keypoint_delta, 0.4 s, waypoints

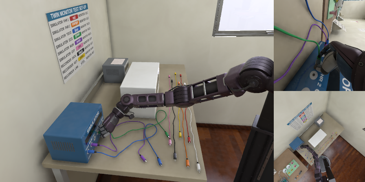R -199 620 687, -77 64 9, -9 4 -100, 3, tips 15 28 90, 15 49 92, 6 37 53, -9 37 47, -19 35 43. Base. Camera 666, -2 49 87, 100 4 0

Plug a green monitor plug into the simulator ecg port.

R495498497502501502501501511t503520488i504482487m500500500r500500500l500500500
